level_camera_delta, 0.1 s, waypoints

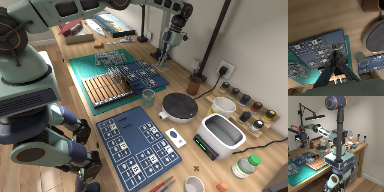R 127 421 747, -26 95 -16, 52 0 -86, 3. Base. Camera 1338, 4 68 73, 100 -6 0

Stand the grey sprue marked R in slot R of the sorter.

R500501500500500500497 B491501500
